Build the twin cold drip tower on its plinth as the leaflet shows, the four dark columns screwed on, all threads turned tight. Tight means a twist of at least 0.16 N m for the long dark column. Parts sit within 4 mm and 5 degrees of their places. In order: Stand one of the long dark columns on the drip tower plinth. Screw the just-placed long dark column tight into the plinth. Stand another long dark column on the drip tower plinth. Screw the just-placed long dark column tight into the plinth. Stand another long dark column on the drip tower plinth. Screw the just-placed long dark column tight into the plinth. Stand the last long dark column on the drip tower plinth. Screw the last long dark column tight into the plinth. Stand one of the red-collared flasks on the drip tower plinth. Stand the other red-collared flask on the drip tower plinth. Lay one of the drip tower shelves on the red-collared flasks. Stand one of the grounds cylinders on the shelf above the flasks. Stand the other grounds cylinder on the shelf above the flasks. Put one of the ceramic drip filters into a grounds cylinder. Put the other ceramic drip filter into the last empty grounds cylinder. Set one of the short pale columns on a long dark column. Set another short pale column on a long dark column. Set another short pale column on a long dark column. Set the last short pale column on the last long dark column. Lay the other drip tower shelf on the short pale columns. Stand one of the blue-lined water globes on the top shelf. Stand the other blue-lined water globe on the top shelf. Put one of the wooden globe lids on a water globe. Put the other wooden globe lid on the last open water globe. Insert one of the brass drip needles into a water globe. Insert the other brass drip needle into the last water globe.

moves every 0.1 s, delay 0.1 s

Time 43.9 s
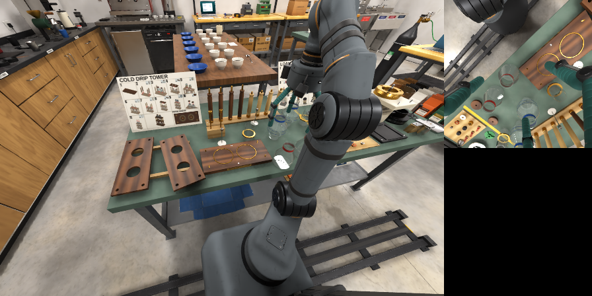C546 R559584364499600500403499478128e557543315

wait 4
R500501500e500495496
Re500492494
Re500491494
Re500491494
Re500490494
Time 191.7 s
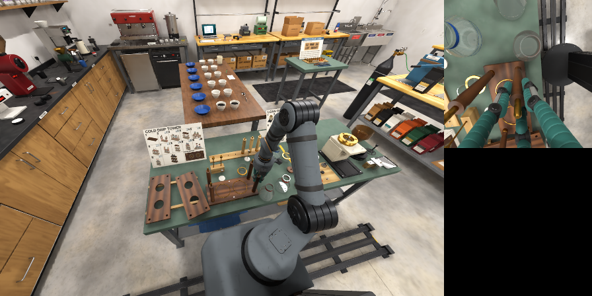C546 R553695372500600500559500419024e557566349

R501500501500551500500e501501498
R501500501500551500500
R501500501501552500500
R501500501501552500500
R501500501500551500500
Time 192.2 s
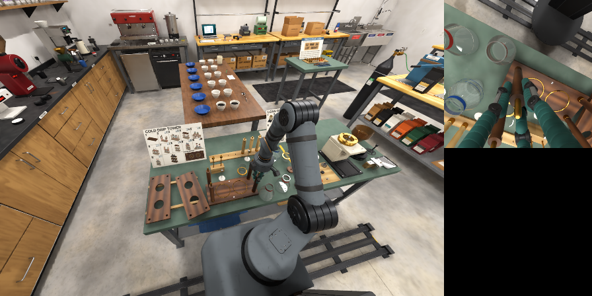C546 R553695372501600500466500406024e557566349

R501500501500551500500
R501500501500552500500
R501500501500552500500
R501500501501551500500
R501500501501551500500
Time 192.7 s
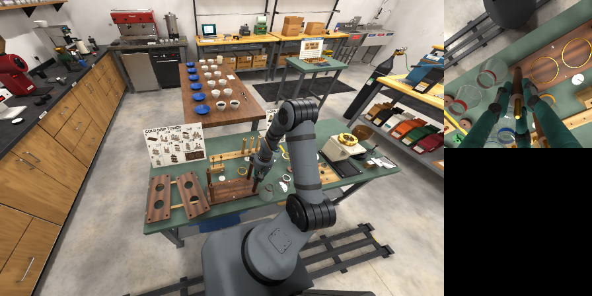C546 R553695372500600499403500475024e557566350

R501500501501552500500
R501500501501551500500e502500496
R501500501501551500500
R501500501501551501500
R501500501501551501500
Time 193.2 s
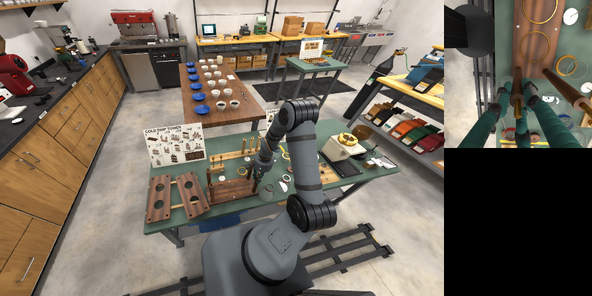C546 R553695372500600499425500566024e557566350

R501500501500551500500
R501500501500551500500
R501500501500552500500
R501500501500552500500
R501500501500551500500
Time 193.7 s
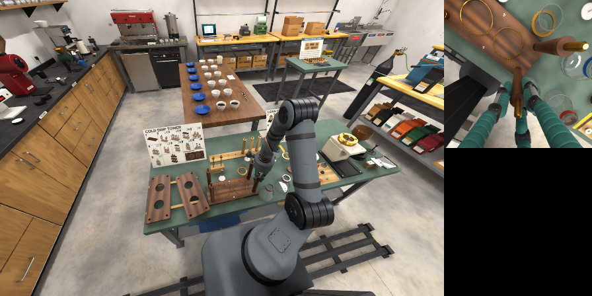C546 R553695372499600500514500599025e557566351

R501500501500551500500
R501500501500551500500
R501500501500551500500e500500499
R501500501500548500500
R501500501500530500500
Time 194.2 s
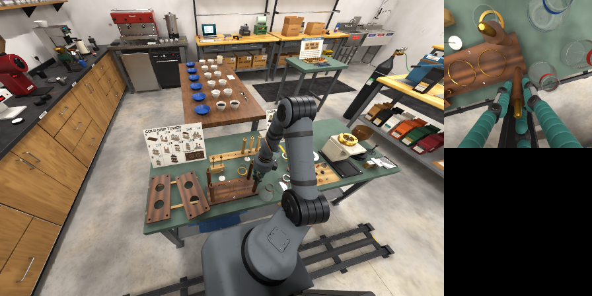C546 R553695372500600500585500553024e557565351

hold
hold
hold
R501500501500495500513
R501500501500487500500
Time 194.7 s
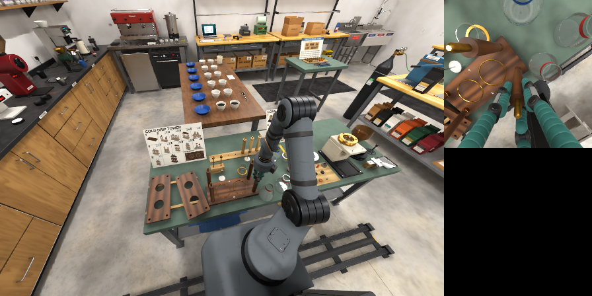C546 R553695372500600500596500529024e556565352

R501500501500471500500
R500500500500457500500
R500500500500450500500
R500500500500449500500
R500500500500449500500
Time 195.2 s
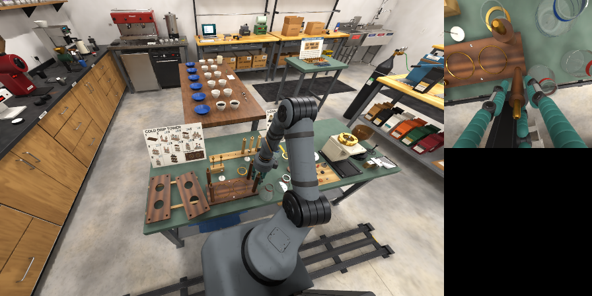C546 R553695372500600500555500584038e557565351

R500500500500449500500
R500500500500449500500
R500500500500449500500
R500500500500449500500
R500500500500449500500
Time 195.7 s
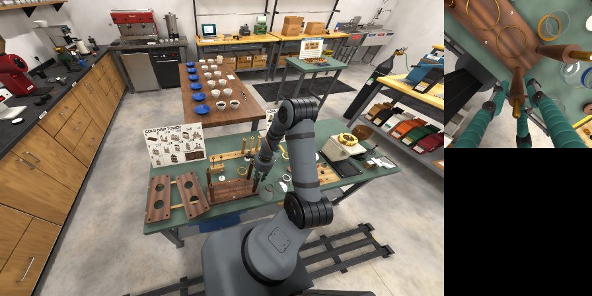C546 R553695372500600500461500592038e557566350

R500500499500449500500
R500500499500449500500
R500500500500449500500e502503495
R500500500500449500500
R501500500500449500500
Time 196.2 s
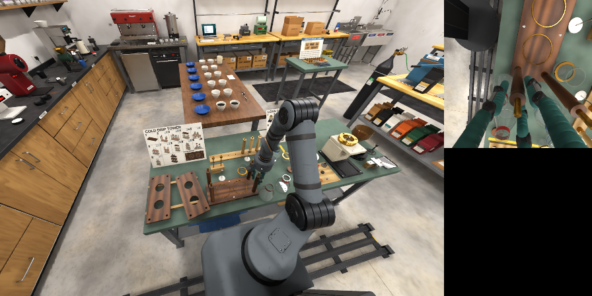C546 R553695372500600500402500520038e558567349

R500500500500449500500
R499500501500449500500
R500500500500449500500
R500500500500449500500
R500500500500449499500
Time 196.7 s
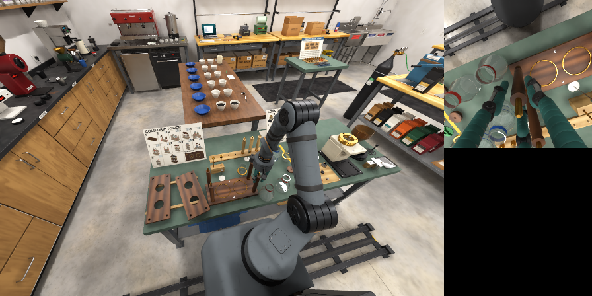C546 R553695372500600500429500430038e558567349

R500500500500449499500
R500500500500449500500
R500500500500449500500
R500500500500449500500
R500500500500449499500
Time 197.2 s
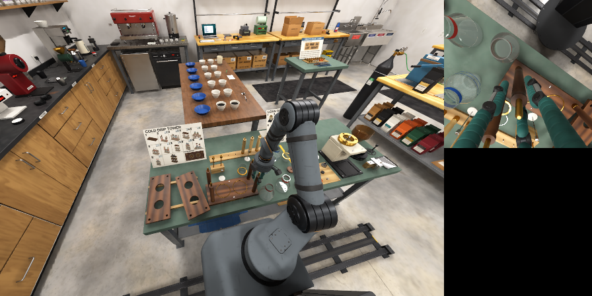C546 R553695372500600500508500400038e557566349

R500500500500449499500
R500500500500449500500e502500497
R500500500500450500500
R500500500500449500500
R500500501500452499500
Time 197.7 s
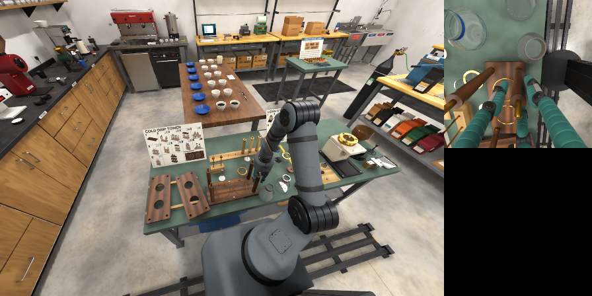C546 R553695372500600501591500460038e557567348

R500500501500471499500
R500500500500490500500
hold
hold
R500500500500505500477
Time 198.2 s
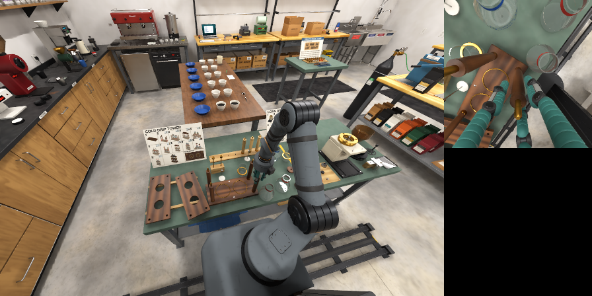C546 R553695372500600501600500495038e557567348

R500500500500513500500
R500500500500528500500
R500500500500541500500
R500500501500547500500
R501500501500549500500e501500497
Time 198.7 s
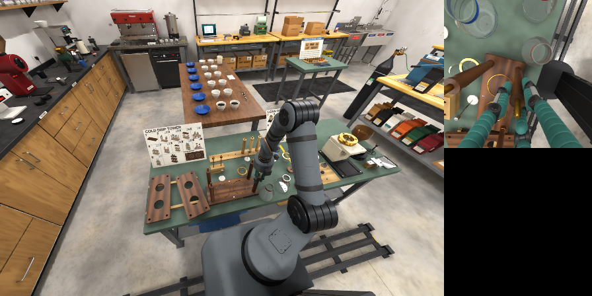C546 R553695372500600500586500449025e557566349

R501500501500549500500
R501500501501548500500
R501500501501548500500
R501500501500548500500
R501500501500549500500
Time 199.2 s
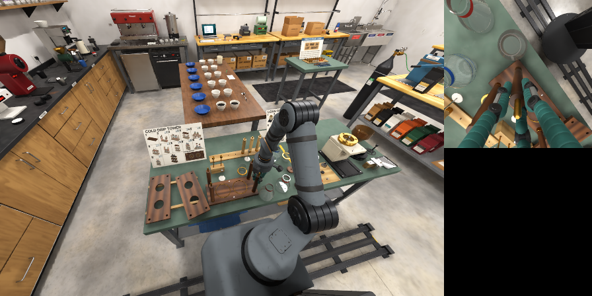C546 R553695372501600500511500401025e557567348

R501500501500548500500
R501500501501540500500
R501500501501532500500
R501500501500528500500
R501500501500526500500
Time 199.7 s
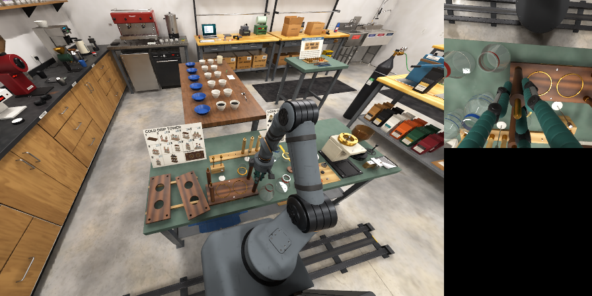C546 R553695372501600500441500420025e557567349

R501500501500517500500
hold
hold
R501500501501506500500
R501500501501513500500
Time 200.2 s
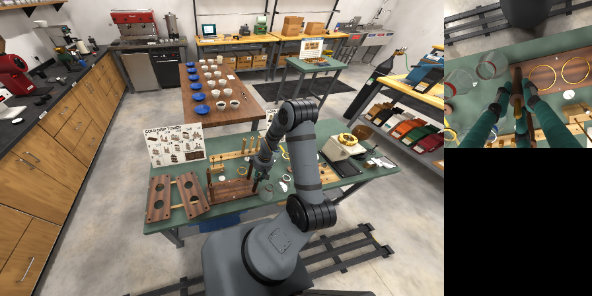C546 R553695372500600499426500433024e557567349

R501500501500525500500
R501500501500534500500
R501500501500525500500
hold
hold
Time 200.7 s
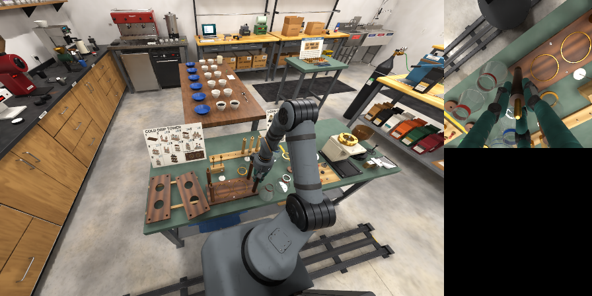C546 R553695372500600499405500469025e557566350

R501500501500505500500
R501500501500512500500
R501500501501525500500e501501498
R501500501501534500500
R501500501500525500500
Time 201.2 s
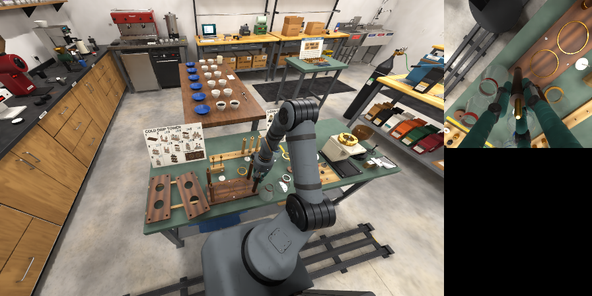C546 R553695372500600499400500495025e557566349

hold
hold
hold
R501500501500500499540
R501500501500500499540
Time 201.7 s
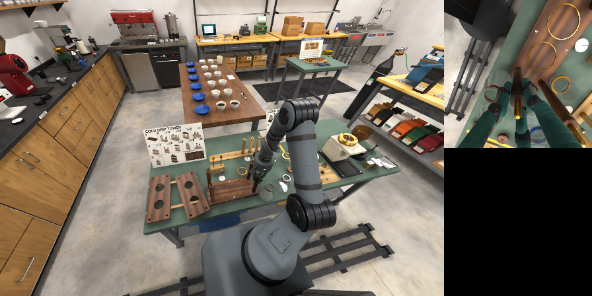C546 R553695372500600499401500510025e557566350

R501500501501500500540
R500500500501500500540
R500500499500500500536
hold
hold
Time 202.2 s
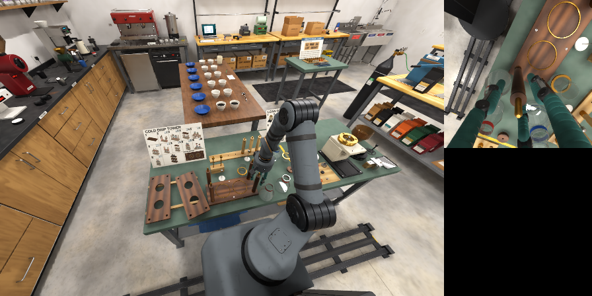C546 R553695372500600500401500510061e557566350

hold
hold
hold
R500493500
R500482500
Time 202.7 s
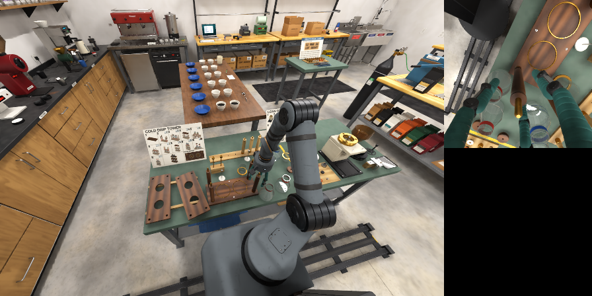C546 R553695372500600499401500510075e557566349

R500470500
R500462500
R500457500
R501454500
R511464501
